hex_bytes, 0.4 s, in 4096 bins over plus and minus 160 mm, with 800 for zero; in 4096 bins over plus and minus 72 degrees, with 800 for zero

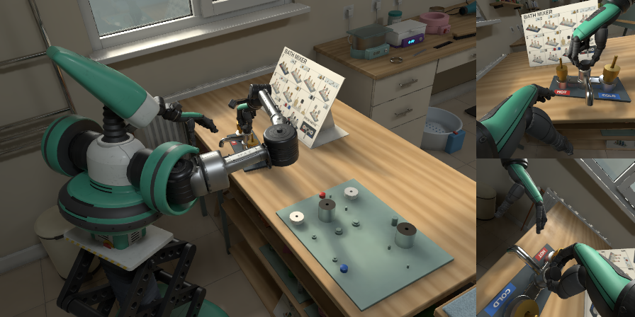R -47 818 1344, -1 100 -1, -46 0 89, 23, tips 15 28 124, 24 65 125, 5 66 126, -9 41 58, -21 41 52. L -217 854 1363, 36 89 -29, -70 5 -72, 96, tips 15 12 123, 21 -106 124, 4 -106 125, -13 -107 122, -28 -104 102. Base. Camera 927, -6 58 81, 100 10 0

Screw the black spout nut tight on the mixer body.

8128057FE7FD807C4FEBB8008017F38008008008008008007F48097FA7FC80C7F3800800800800800800000800800800800800800800800800800800800800800800800800800
